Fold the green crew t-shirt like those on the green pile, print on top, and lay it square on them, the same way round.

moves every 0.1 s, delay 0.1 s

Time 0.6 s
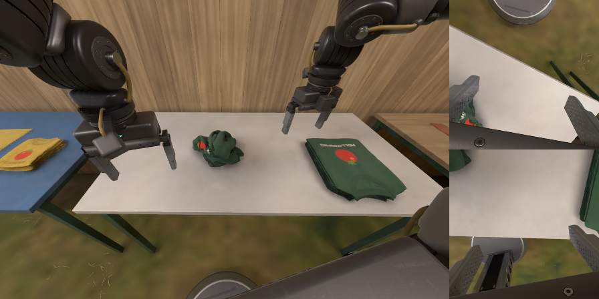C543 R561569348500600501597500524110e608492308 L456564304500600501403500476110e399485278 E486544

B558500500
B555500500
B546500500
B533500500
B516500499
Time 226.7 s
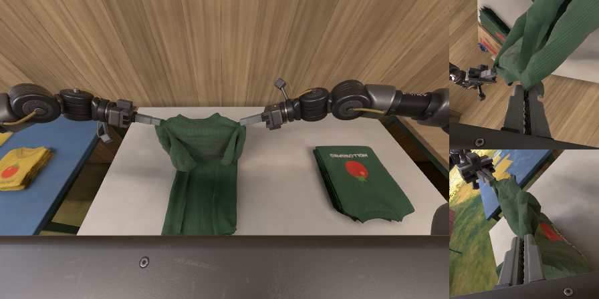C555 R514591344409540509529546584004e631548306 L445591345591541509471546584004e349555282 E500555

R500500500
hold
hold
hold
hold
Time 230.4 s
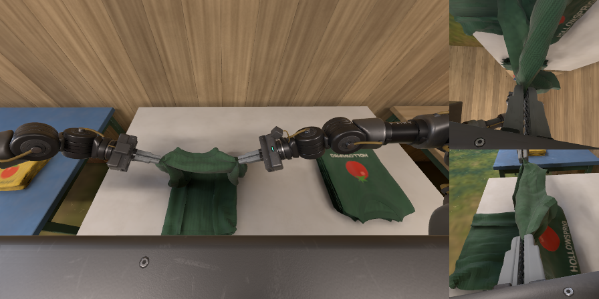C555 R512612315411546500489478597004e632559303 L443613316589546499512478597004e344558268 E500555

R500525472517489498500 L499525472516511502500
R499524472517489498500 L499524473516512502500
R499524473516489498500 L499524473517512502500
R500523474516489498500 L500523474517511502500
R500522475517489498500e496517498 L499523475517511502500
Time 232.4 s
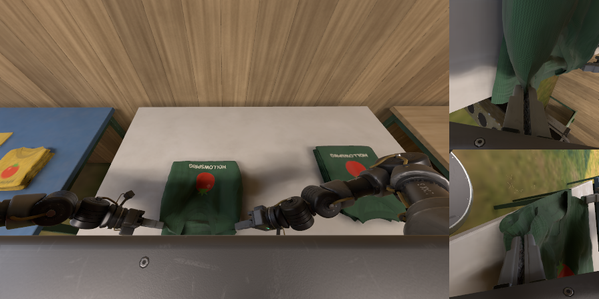C555 R510654270423563492437422498004e624596295 L442655272577563491563423497004e344569261 E500555

R500504497
R500501500500500500500
hold
hold
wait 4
R501496503497502501500 L500496503497498499500
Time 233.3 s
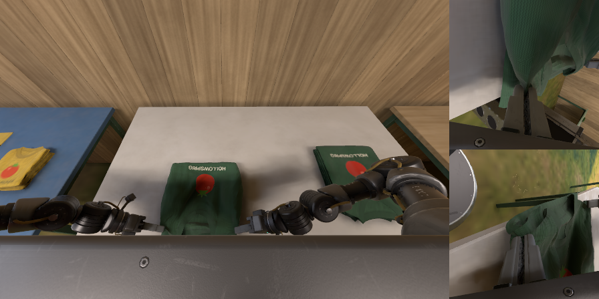C555 R510655269424564492436423494004e623596295 L441656271576564492564424493004e344570261 E500555

R501491508494505501500 L500491507494495499500
R501485513490508502500 L500485513490492498500
R500481518486511502500 L501480518486490497500
R500478521484512503500 L501478521484488497500
R500477522484512503500 L501478522484488497500
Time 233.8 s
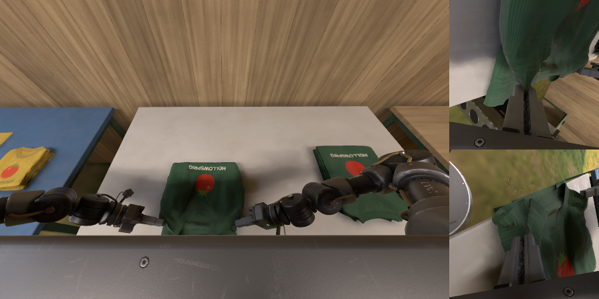C555 R511648276420560492440422518004e626589298 L442649278579560491561422517004e343566261 E500555

R501477522484512502500 L501477522485488497500
R501476523484513502500 L501476523484488497500
R501476525484513503500e507475507 L501476525484487498500
R501477526485512503500e506476506 L501476526484487498500
R501476528485512502500 L501475527484487497500
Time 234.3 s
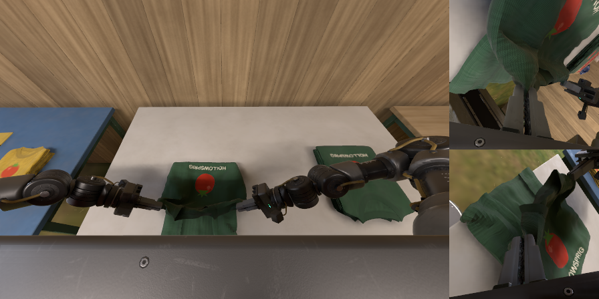C555 R511636288416554494451429551004e629578301 L442637290583555493551429550004e343563262 E500555

R501475527484512502500 L501475527484488497500
R501472529484512503500 L501472529485488497500
R501470531485512503500 L502470531485488497500
R501468532486511503500 L502468532485489497500
R502467532486511503500 L501467532486490496500
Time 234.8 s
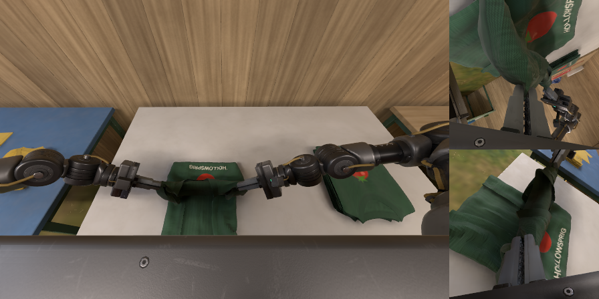C555 R512622303413549498467444576004e632566302 L443623305587549497534444576004e343560264 E500555

R502466532486510503500 L501466532487490497500
R501466532487510503500e503474502 L501466532487490497500
R501467533487509502500 L502466532487490497500
R501468534487510502500 L502468533487490497500e503491514
R502470535487510503500 L501470534487490497500
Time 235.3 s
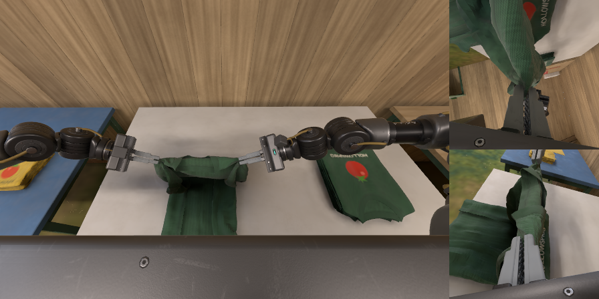C555 R513605320411545502483463591004e633554303 L444606321589545501518462591004e344556269 E500555

R502471535487510503500 L501471536486490497500
R502473538486511503500 L502473538485489497500
R502478540485511503500e496488505 L502478540485488497500
R502486542486512503500e494491506 L501486541487488497500
R502492540489512502500 L501492540489488498500
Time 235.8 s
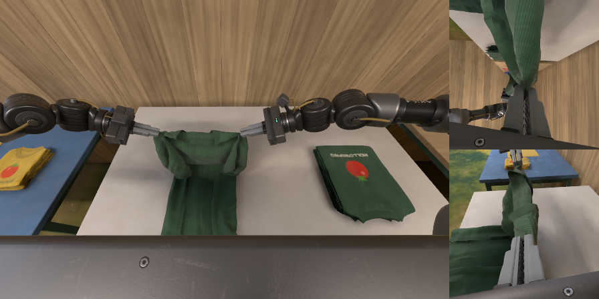C555 R514593339409541509503486599004e632548304 L445594340591541507498485599004e348554279 E500555

R501498526493508501500 L501497526493492499500
hold
hold
hold
L499500499
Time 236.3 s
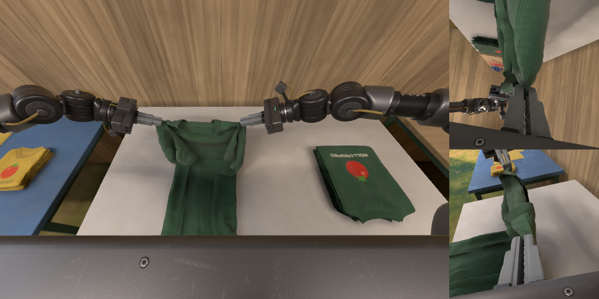C555 R514592346410541512510492599004e630548306 L445593347590541511491492599004e349554282 E500555

hold
L499501501
hold
hold
hold
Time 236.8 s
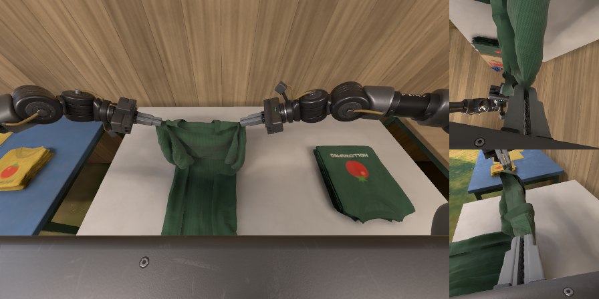C555 R514593345410541512510492599004e630548306 L445593347590541511492492599004e349554282 E500555

hold
hold
R502507517500505498500 L500507517500495502500
R503515534501509497500 L500515534501490503500
R503523543501511496500 L500522543501488504500
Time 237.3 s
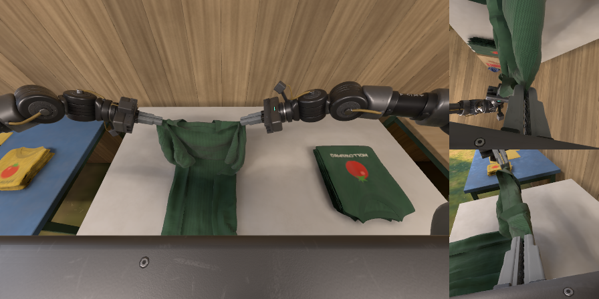C555 R515595352411543518516491598004e629549308 L445596353589543517486491599004e351555286 E500555

R503527542501511496500 L499527542501489504500
R503529539501511496500e485511512 L499529539501490503500
R503530535502510497500e484512512 L499530536501490503500
R503530534502510497500 L500531535502489503500
R504533535501510496500 L500533535501489504500
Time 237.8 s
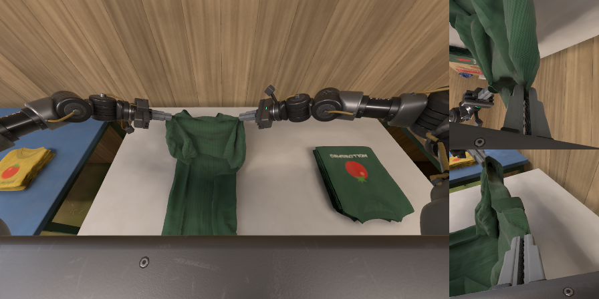C555 R517611371419547534532488594004e622556313 L445611373582547532470488594004e358562295 E500555

R503531536501511496500 L499531536501489504500
R503531537500512496500 L499530537500488504500
R502530536497514495500 L499530537497485505500
R502529537495517494500 L500530537495483506500
R502529537493519494500e469506516 L500530537493481506500e525508524
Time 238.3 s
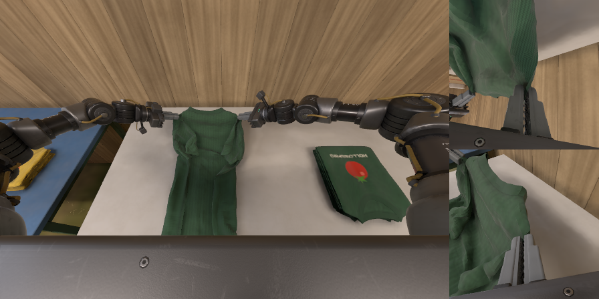C555 R518626390432555549551488585004e611564319 L445626391569554548450487586004e368570304 E500555

R502530536493518494500 L499530537493481506500
R502529535493518494500 L499528536493481507500
R503530533493518493500 L500529533493482507500
R503530530493519493500 L500529530493481507500
R503529527493519494500 L500529527492481506500
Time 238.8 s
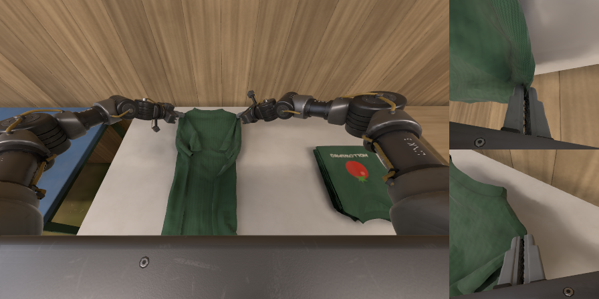C555 R519640407455567559574491567004e592568326 L445641408546567558427490568004e384573316 E500555

R502528522491518496500 L499528522491481504500
R502527518490518498500 L499528518491482502500
R502527514490518499500 L499527515491482500500
R501526512491517500500 L500525512491483499500
R501520508492514500500 L500521508492486500500
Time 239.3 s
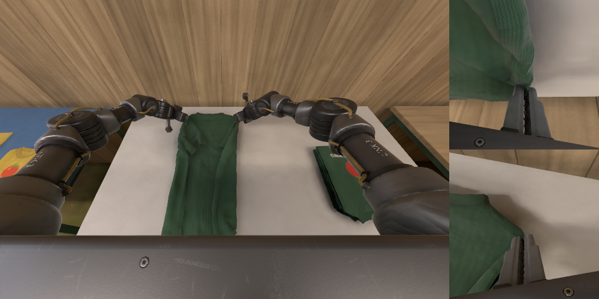C555 R520654416475578557590498543004e570575329 L445655417526578558410498544004e403579324 E500555

R501515505494511500500 L500515505494490500500
R501507502 L500507502497494500500
R501503500
hold
hold
